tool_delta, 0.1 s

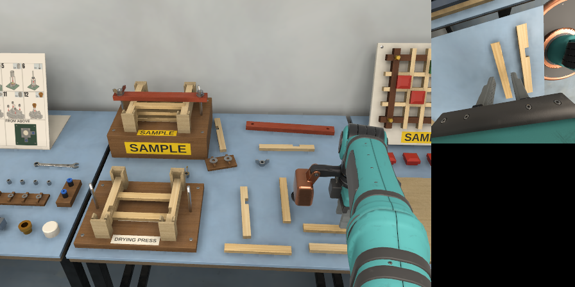R 292 747 638, 0 100 0, -7 0 -100, 34. Camera 802, -1 63 78, 100 2 0

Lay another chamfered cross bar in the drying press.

R500499505500500500500
